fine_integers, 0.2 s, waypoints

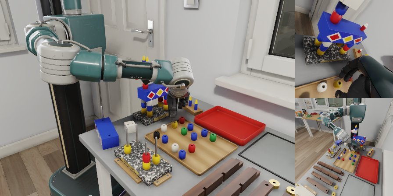R 536 2 65, 0 1 -100, -49 87 0, 27, tips 15 26 124, 23 68 125, 6 68 126, -10 40 66, -22 39 59. Camera 876 -628 457, -53 74 -41, 82 58 -1
53611,226,6474,-7895,30376,92,2668,1473,2622,12405,2347,6752,12515,635,6829,12562,-969,4045,6585,-2163,3945,5923

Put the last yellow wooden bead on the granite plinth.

53767,1716,5213,-9454,29850,101,2640,1491,2560,12410,2345,6718,12514,633,6834,12559,-969,4044,6593,-2146,3955,5923
